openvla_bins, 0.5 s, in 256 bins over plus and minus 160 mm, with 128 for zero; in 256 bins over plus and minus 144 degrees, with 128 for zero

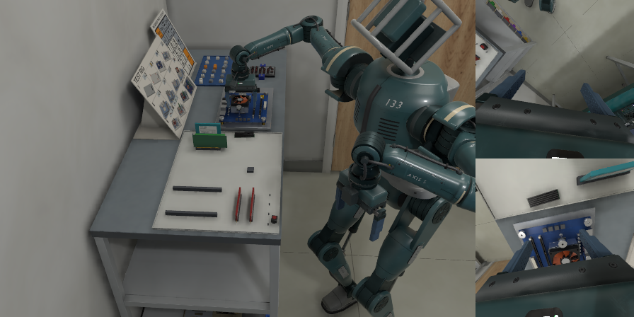R 15 -217 1828, 4 78 62, -100 -1 7, 93. L 283 145 1097, 4 79 62, 50 52 -70, 110. Base. Camera 1916, -4 -79 -62

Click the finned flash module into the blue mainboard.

135 190 112 128 127 127 215 128 128 128 128 128 128 255 128 128 128
